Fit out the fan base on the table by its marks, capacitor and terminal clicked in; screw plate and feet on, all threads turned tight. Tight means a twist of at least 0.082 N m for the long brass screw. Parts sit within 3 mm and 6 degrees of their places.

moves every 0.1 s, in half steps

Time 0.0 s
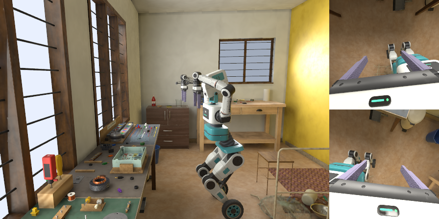C508 R553568865500600500490500600128e618529888 L568563713500600500490500600128e622526671

hold
R500496500 L500496500
R500488500e500488500 L500488500e500488500
R500476500e500474500 L500476500e500474500
R500464500e500462500 L500464500e500462500
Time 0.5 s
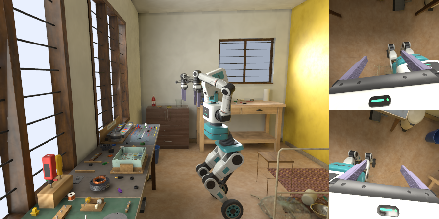C508 R553565865500600500490500600128e618526888 L568560713500600500490500600128e622523671

R500454500e499458498 L500454500e499458502
R500448500e497456497 L500448500e499456504
R500454500e499458498 L500454500e499458502
R500460500e500458500 L500460500e500458500
R500460500e501458502 L500460500e500458500
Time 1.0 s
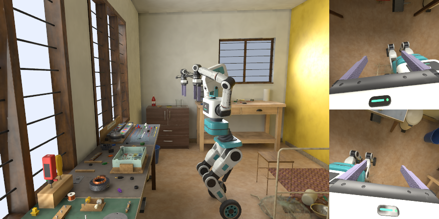C508 R553551865500600500490500600128e618515887 L568547713500600500490500600128e622512671

R500458500e500458500 L500458500e500458500
R500458500e500460500 L500458500e500460500
R500460500e500460500 L500460500e500460500
R500460500e500460500 L500460500e500460500
R500460500e500460500 L500462500e500460500
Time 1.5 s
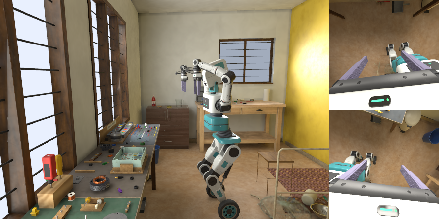C508 R553540865500600500490500600128e618503887 L568535713500600500490500600128e622501671

R500462500e501460502 L500462500e499460498
R500460500e500458500 L500460500e500458500
R500460500e500458500 L500460500e500458500
R500460500e500460500 L500460500e500460500
R500466500e501462502 L500466500e501462498
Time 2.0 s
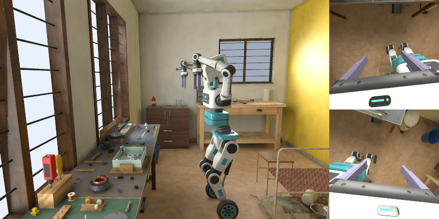C508 R553529865500600500490500600128e618492887 L568525713500600500490500600128e622489671

R500476500e502468506 L500476500e500468494
Re501482504 Le501482496
L500498500
hold
hold
hold
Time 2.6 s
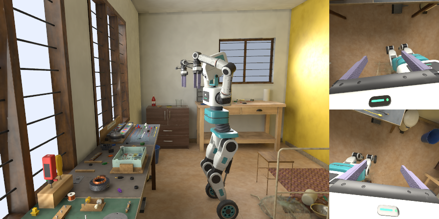C508 R553527865500600500490500600128e618488888 L568523713500600500490500600128e622485670

R500498500
hold
R499500498498502501500
R499502496494506502500
R498502494492510502500
R495502491490512503500
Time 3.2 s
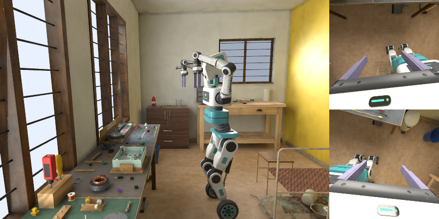C508 R552528864498600496496504600128e619489889 L568523713500600500490500600128e622485671

R494502487487516504500
R495502485483520505500
R495502483481522506500
R492500481478524505500
R489498478474528504500
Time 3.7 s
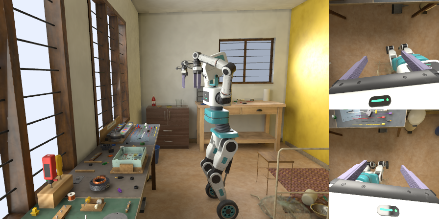C508 R550528859491597479515522596128e622492892 L568523713500600500490500600128e622485671

R488496474470532503500
R489494472465534502500
R488490468462536499500
R485484465459538496500
R483478464454538493500
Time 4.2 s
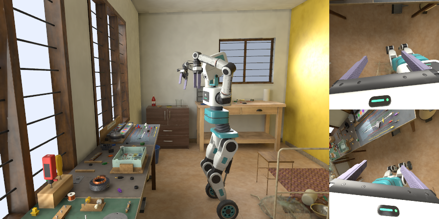C508 R547526852482587455543549576128e626499898 L568523713500600500490500600128e622485671

R484472463451540490500
R485466465447540485500
R485458465444538480500e508542527
R483452465438538475500e502548529
R482446468434536470500e504548526
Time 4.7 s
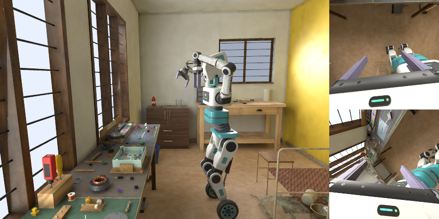C508 R542514841470555422575564517128e629509904 L568523713500600500490500600128e622485670

R485438471433532464500e501548523
R486432475428526457500e496548522
R486428481425522452500e492550521
R484426488425516448500e490552522
R483426493424510442500e483550520
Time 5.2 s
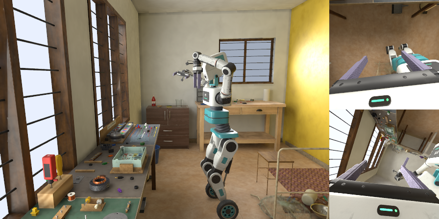C508 R538495836466510407593518468128e627522910 L568522713500600500490500600128e622485671

R478430496421504434500e478550517
R466444498421496426500e467552516
R443474492419490414500e452554515
R403536471420486397500e435556512
R372620437428484382500e414566507
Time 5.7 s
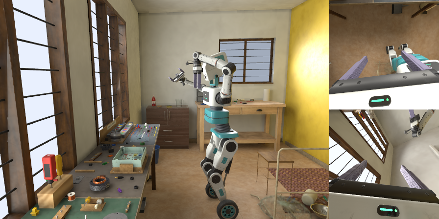C508 R525489833462473412575435488128e616536914 L568522713500600500490500600128e622485671

R372698401441484376500
R404744372451486375500
R456766355461486374500
R506764348467486372500
R536736359472492375500
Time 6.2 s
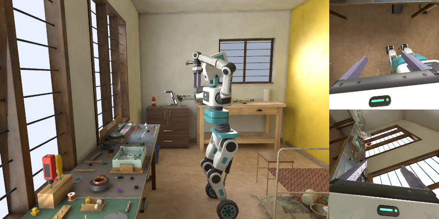C508 R506558795447492415457417535128e593560910 L568523713500600500490500600128e622485671

R529678397480502387500
R501610449491512411500
R478564488500516433500
R472548504506518444500e459462488
R478544509507518448500e464458490
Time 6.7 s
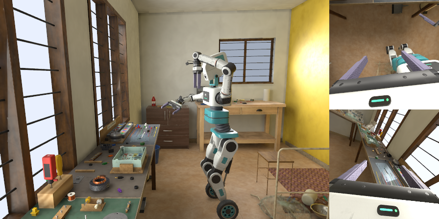C508 R504582785443527422419467548128e580564904 L568523713500600500490500600128e622485671

R487542512508518450500e467460489
R493544517510520451500e470458490
R498544521511520453500e474458491
R506540527513522454500e476456489
R514536533516522455500e481458491
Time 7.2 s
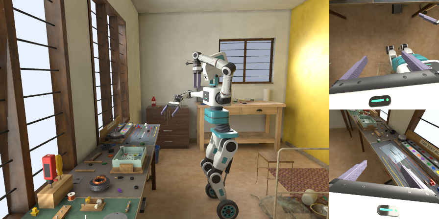C508 R504594791449559437422499562128e573553901 L568523713500600500490500600128e622485671

R518532538517522459500e483454493
R521528542516522462500e487452491 Le500502500
R524524545518524463500e489452491
R528518550519524465500e493452492
R530512551517524468500e498456494
